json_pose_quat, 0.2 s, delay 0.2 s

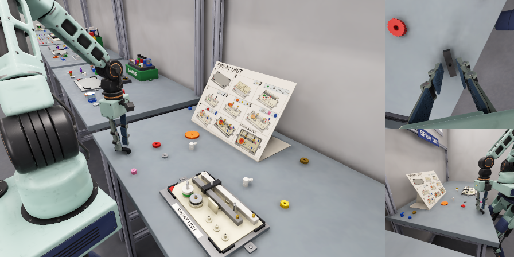R 338 259 43, -1 0 -100, -95 -33 1, 32. Base. Camera -78 -480 525, 66 59 -47, 66 -75 -1
{"arm": {"position": [0.338, 0.259, 0.043], "rotation": [0.004, 0.814, -0.580, -0.002], "gripper": 0.032}, "base": [0.000, 0.000, 0.000]}

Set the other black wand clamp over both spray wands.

{"arm": {"position": [0.337, 0.259, 0.032], "rotation": [0.003, 0.814, -0.581, -0.002]}}
